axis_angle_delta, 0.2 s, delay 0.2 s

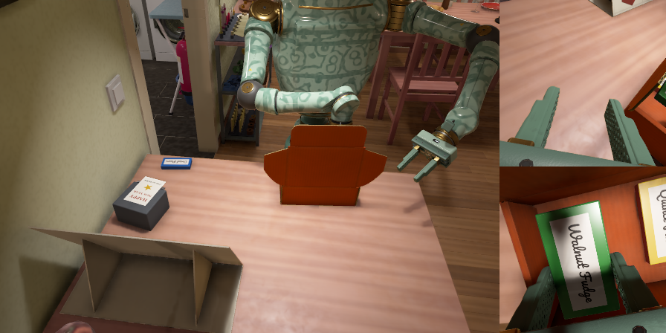R 488 -53 101, 18 -2 -98, -11 -99 0, 54. L 626 110 173, 40 -77 -51, -89 -46 0, 46. Base. Camera 1371 -395 826, -78 6 -63, 8 100 -1

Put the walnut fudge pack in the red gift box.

right position: 1.1 0.0 -4.6; rotation: 0.01 0.06 -1.00 0.5; gripper: 5.2
left position: 0.0 0.0 0.0
